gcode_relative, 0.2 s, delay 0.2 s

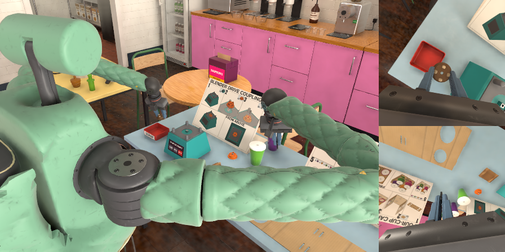R 744 -277 291, 32 -3 -95, -41 90 -16, 4. L 787 406 153, 31 7 -95, 23 -97 0, 37. Base. Camera -211 -656 946, 65 56 -51, 65 -76 -1

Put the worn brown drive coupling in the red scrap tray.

T1 G91 G1 X0.3 Y0.5 Z-0.1 A-0.1 B0.0 C0.0 S0.0
T2 G91 G1 X1.3 Y16.7 Z-27.2 A0.0 B0.0 C0.6 S27.0
